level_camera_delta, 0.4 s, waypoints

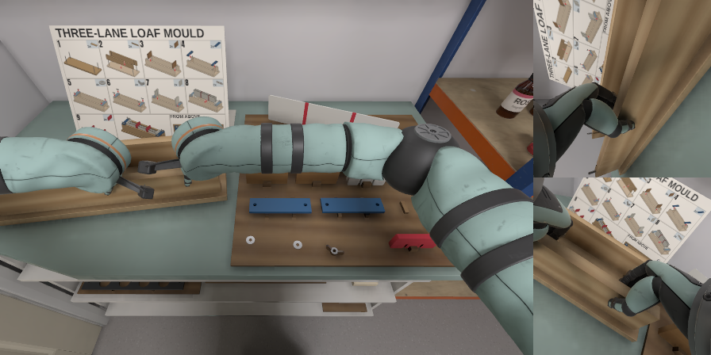R -169 396 339, -32 95 -3, -14 -1 99, 15, tips 14 23 104, 18 50 105, 3 51 105. L -330 397 315, -49 87 -8, 17 0 -99, 15, tips 12 -25 104, 17 -52 105, 5 -53 104. Base. Head 0 40. Camera 468, 0 76 65, 100 0 0

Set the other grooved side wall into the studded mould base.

R500501501500500500509t500495500i500507500m500506500 L500500500500500500509t500506500i502494500m500494500 B500500500 E500500
